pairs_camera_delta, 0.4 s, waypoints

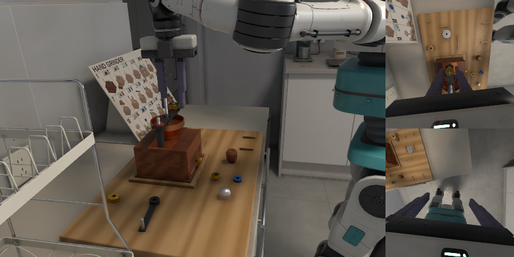R 305 -333 948, 5 92 38, 58 -34 74, 128. L -49 -66 775, 5 92 38, 98 3 -20, 35. Base. Camera 415, -5 -92 -38

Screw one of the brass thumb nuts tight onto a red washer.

R: position x=+0 y=+0 z=+0 | L: position x=+0 y=+0 z=+0 rotation rx=-0.9 ry=-15.2 rz=-6.2 grip=-35 | base forward=+0 left=+0 turn_left=+0.0
